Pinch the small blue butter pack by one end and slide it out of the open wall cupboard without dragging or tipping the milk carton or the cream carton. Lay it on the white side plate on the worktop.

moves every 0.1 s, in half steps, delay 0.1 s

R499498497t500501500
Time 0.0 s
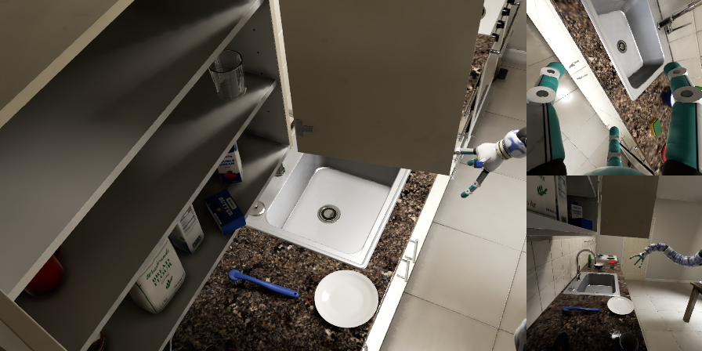C550 R613854529435573519497472596142t500418647i571541647m429541647e695827466

R491494488504498498500
R478490470509496496500i499500500m501500500
R459484447517490491500t500503501i496498502m504498502
R442480425522486487500t500507502i490494503m510494503
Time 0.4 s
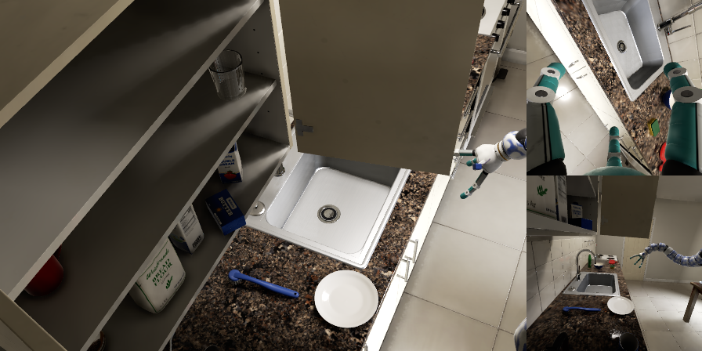C550 R610853526436574521495468595142t500420647i570540647m430540647e694827464

R428474407526482483500t500504501i495497502m505497502
R420474396530480481500t500511503i485491504m515491504e463484464
R411468388533476480500t500499499i502501499m498501499e456476469
R408466386534476479500t500508502i490494502m510494502e447470472
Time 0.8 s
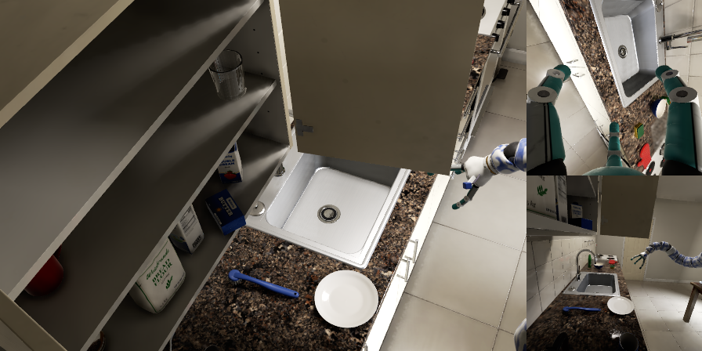C550 R598849510441576527481454587122t500429649i559534651m441534651e689824458

R406464385532474477500t500497497i506503496m494503496e436468478
R406464385532474477500t500499499i505503498m495503498e427466482
R405462386531474479500t500507500i494497500m506497500e418462485
R405462391530474478500t500501499i501501498m499501498e408458489
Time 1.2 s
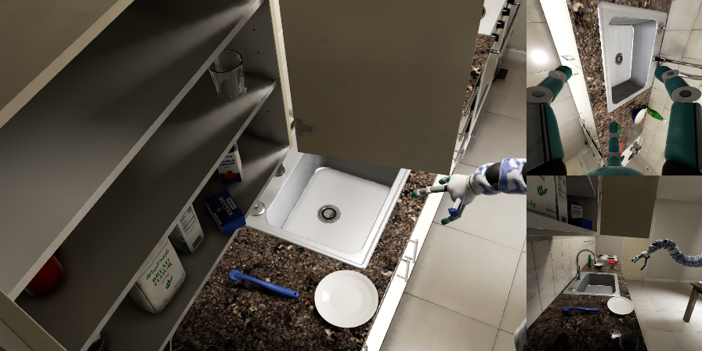C550 R583843492447577534463442573127t500428648i562536649m438536649e677819455

R408462397529474480500t500501499e405456491
R413464408526476481500t500499498i505503498m495503498e406456492
R418464415523478481500t500507500i496498501m504498501e414440499
R414460415522478483500t500502500i498499500m502499500e407432500
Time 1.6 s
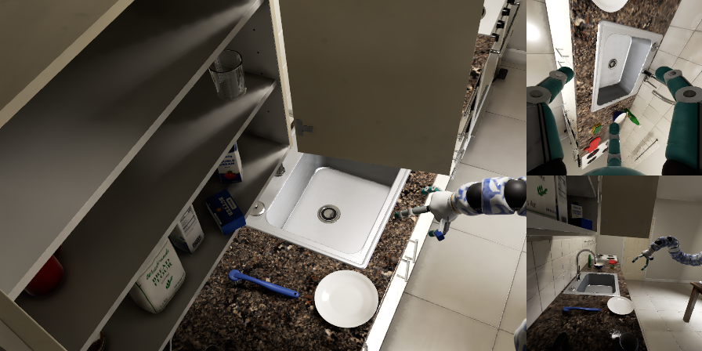C550 R569837477451578539447438557124t500432647i561535648m439535648e662811453

R405452414524476484500t500510501i485491501m515491501e394430494
R395446415524472484500t500500499i500500498m500500498e382434487
R389440421523470486500t500501499i500500498m500500498e380438481
R385436431522470487500i503502499m497502499e381440477
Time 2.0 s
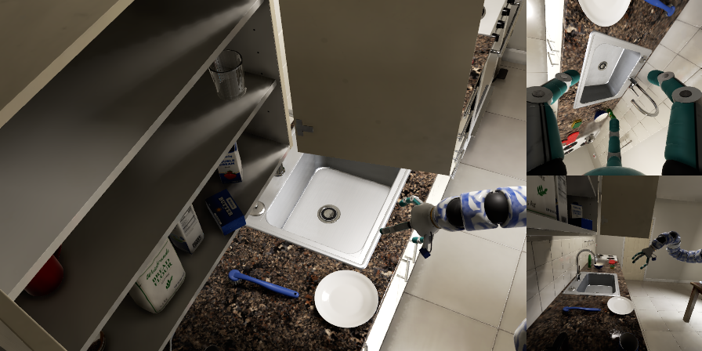C550 R553829464452577542434437540111t500436647i555532647m445532647e644800452

R383430439521470492500t500504500i491495500m509495500
R382426445521472492500t500502500i498499500m502499500e379460460
R382428447521474492500t500507500i492495500m508495500e378468450
R383426446521474492500t500501500i502501500m498501500e377476440
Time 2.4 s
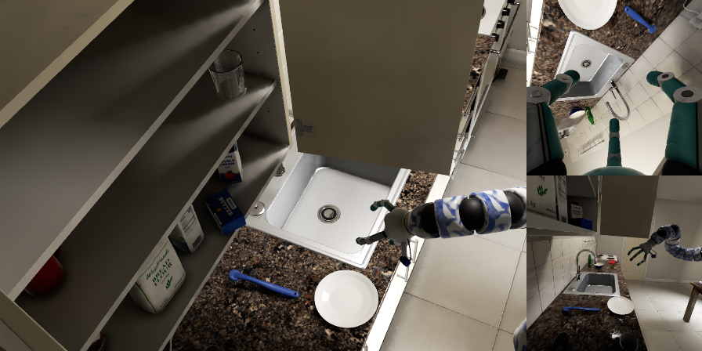C550 R533818455449575542425437521103t500439647i551530647m449530647e625792446

R386426450520478494500e381482430
R392430451520480494500
R396434451521482492500
R401436454520482491500
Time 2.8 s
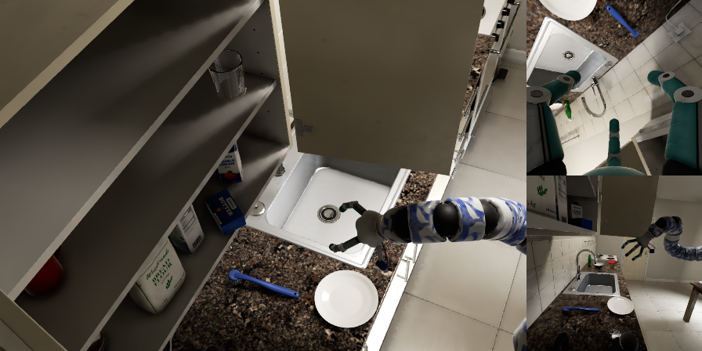C550 R515806448447573544421439505105t500440647i552530647m448530647e606788435

R404436454519484493500
R408438459519484493500t500501500
R402434457521484492500
R396428456522484490500
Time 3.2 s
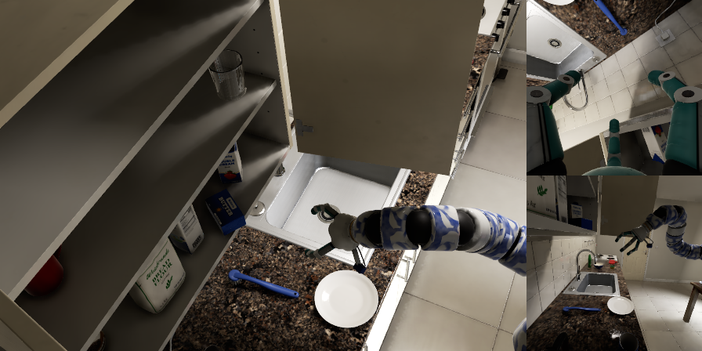C550 R498796441446571545418444491105t500440647i552530647m448530647e591780422

R393428452522486490500e373490358
R395430450522486490500e366494351
R395428453521486492500e379474357
R395426453522486490500e390450354
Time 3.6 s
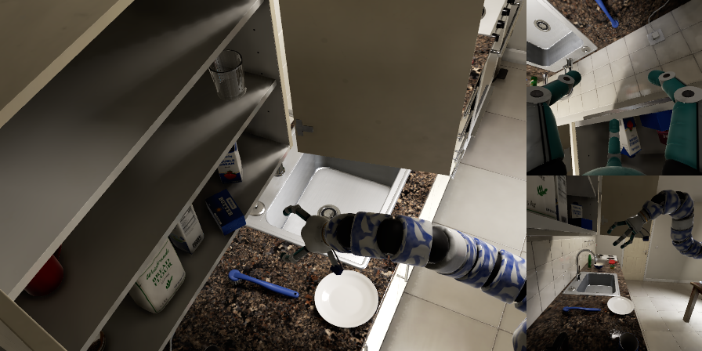C550 R483786436447570548416449480105t500440647i552530647m448530647e573776402

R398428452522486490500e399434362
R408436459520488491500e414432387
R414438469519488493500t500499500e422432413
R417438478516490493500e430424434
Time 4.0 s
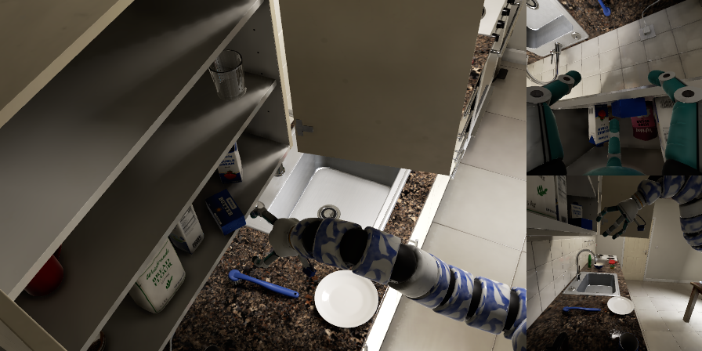C550 R466776429447568551415457469105t500440647i552530647m448530647e557765382

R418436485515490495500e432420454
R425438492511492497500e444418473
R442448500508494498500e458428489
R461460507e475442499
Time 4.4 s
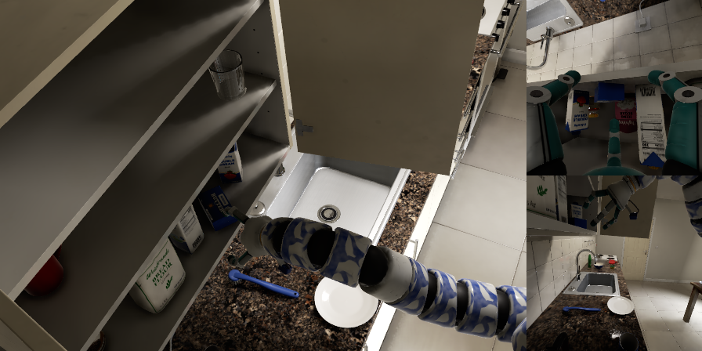C550 R453766427447567553415462463105t500440647i552530647m448530647e547750376

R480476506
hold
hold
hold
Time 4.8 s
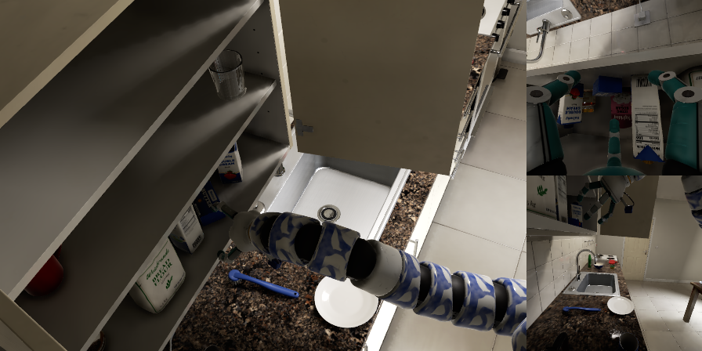C550 R450764428447566553415463462105t500440647i552530647m448530647e546746376

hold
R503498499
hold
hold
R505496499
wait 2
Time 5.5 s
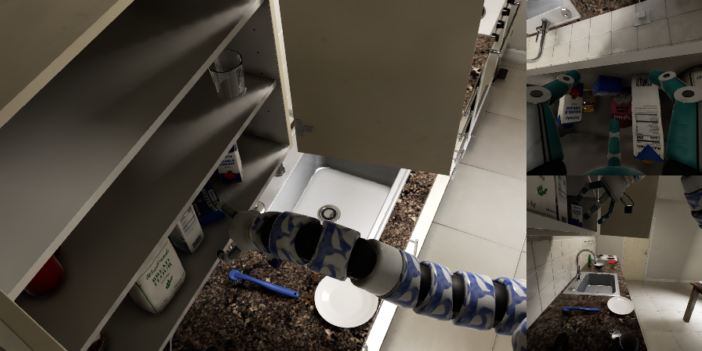C550 R450764428447566553415463462105t500440647i552530647m448530647e546746376

hold
R500494519500500504500t500498500i502501500m498501500
R494492541497500510500t500496500i503502500m497502500
R487492567493500515500
R482490585490500520500t500495500i504502500m496502500
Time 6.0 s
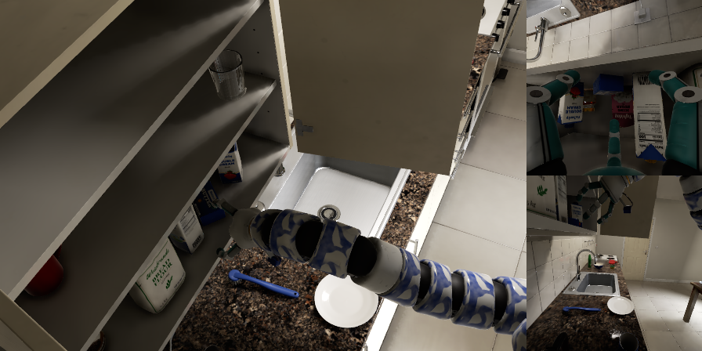C550 R449763432445565552417460462110t500437647i554531647m446531647e546746381

R479490593489502522500t500497500
R477490596488504523500t500495500i504502500m496502500
R472492593487506525500t500497500
R468496588487510525500t500495500i504503500m496503500
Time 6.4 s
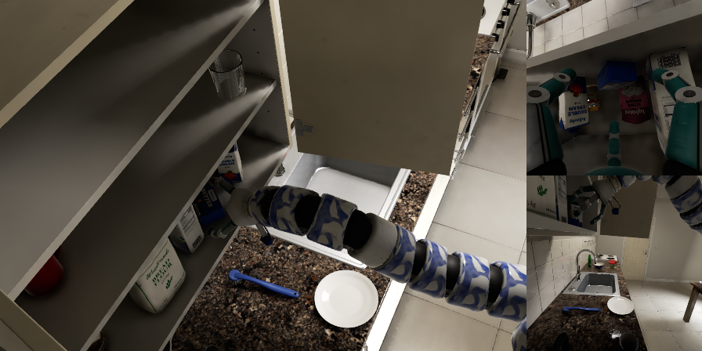C550 R445761447439561550421448466119t500432647i558533647m442533647e546745393

R460496574493512524500t500497500i503502499m497502499
R458498559500510519500i503502499m497502499
R464500537507506511500t500499500e486468520
R472504518512500503500
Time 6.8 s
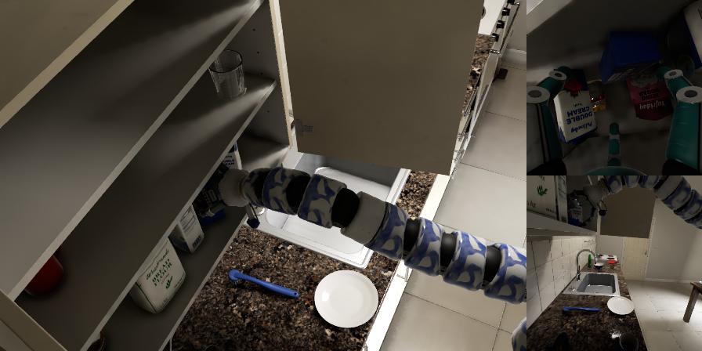C550 R438761459435556552426438473127t500429647i561536647m439536647e544738399

R479504504515494498500
R485504498516492496500i501500500m499500500
R487508494516492493500
R490508494516492493500
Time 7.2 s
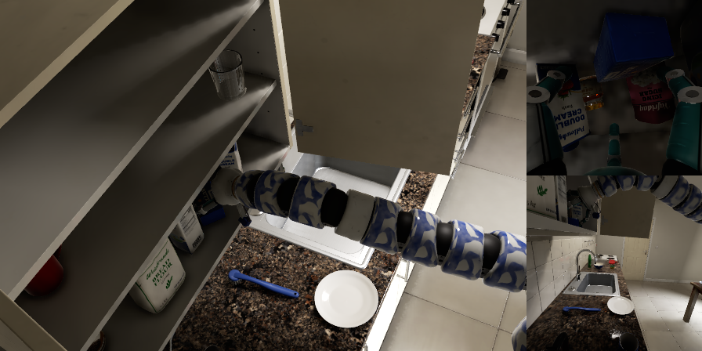C550 R433762460434552555426441466128t500428647i562536646m438536646e542736400

R493504496513492494500
R495502497512492496500t500501500i498499500m502499500
R500502496508494495500t500505501i493496502m507496502
R507502497505496496500t500505500i496498500m504498500e501528503
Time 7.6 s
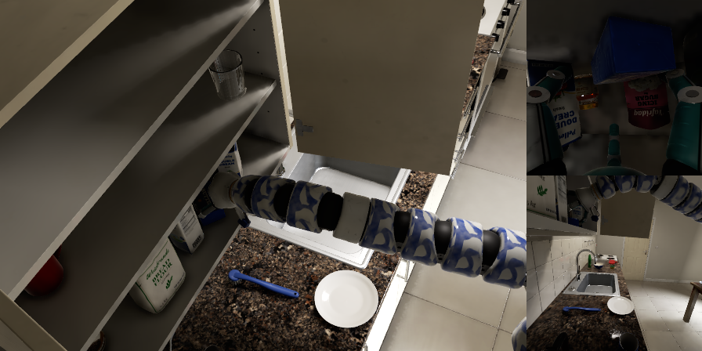C550 R432763460434550556426447459127t500428647i562536646m438536646e542736400

R512500496502496497500t500509501i489494502m511494502
R515500495t500501499i498499499m502499499
R515500495501498498500t500501499
R513500494502498497500t500500499i500499499m500500499
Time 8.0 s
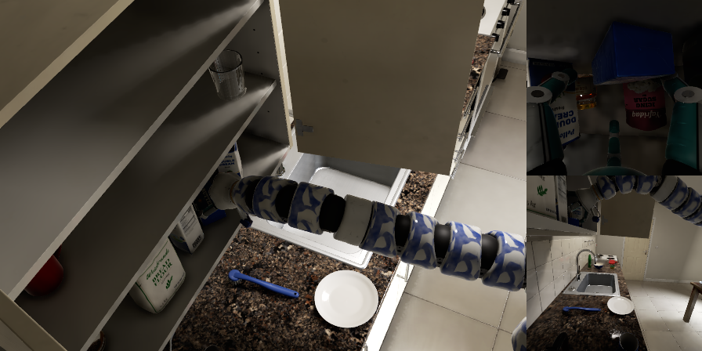C550 R433764460434551555425449457111t500435647i554532647m446531647e542741400

R511498493t500503500
R511502490502500497500t500504501i494495501m506496501
R511504490t500515501i481488500m519489500
R511506490502502497500t500518500i476485498m524486498
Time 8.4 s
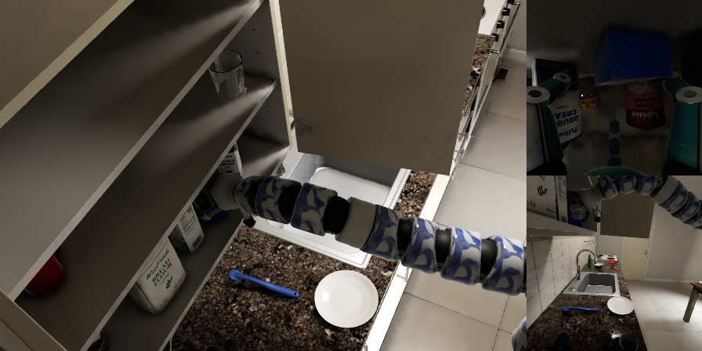C550 R434764459434551555425450456106t500438647i552531647m448530647e543743399

R511504490502502497500t500524498i469482494m530483494
R511502490502502497500t500514498i480488496m519489496
R510500487502500497500t500492500i515508501m485509502
R510500487502500497500t500493500m479512504
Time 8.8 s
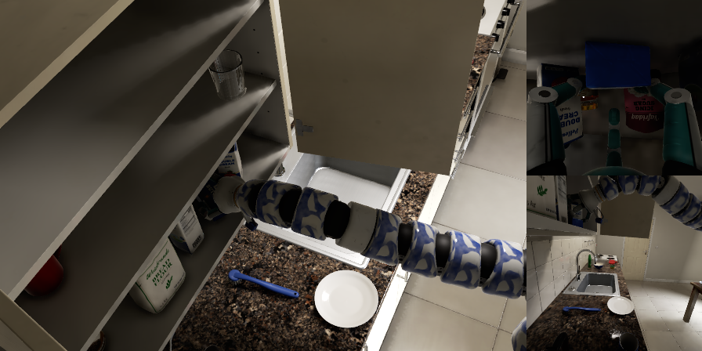C550 R435765458436552556424453456059t500453647i531522646m477513643e543745398

R510500487502500497500t500492499i520507500m481511502
R511500490502502497500t500501499i504501499m495503499
R511502490502502497500t500504500i497498500
R511502490502502497500t500506500i496498500m503498500
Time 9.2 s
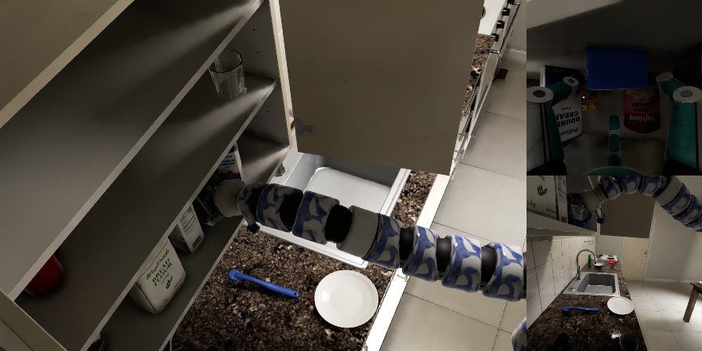C550 R436766456437553557423455456090t500447646i548527646m457525646e543746396

R511502490502502497500t500505500i495498500
R512502488t500505500i496498500m504497500
R510504487502502497500t500504500i496498500
R510504487t500505500i496497500m504498500
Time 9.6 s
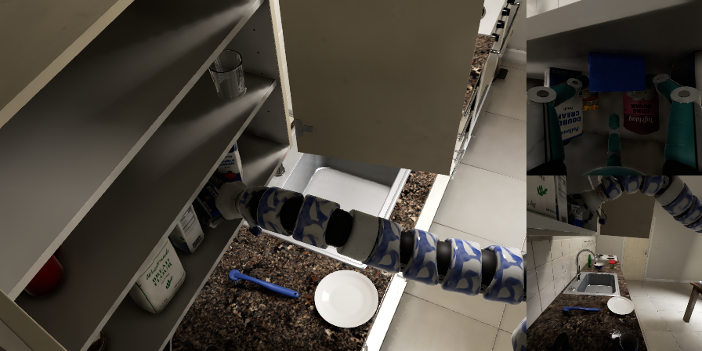C550 R438767454438553558421457456079t500454646i543525647m460523646e543748395

Rt500505500i496497500m504498500
R507502492501500498500t500499500i496497500m504498500
Ri499500500m504498500
R506500494t500511498i487492497m513493497
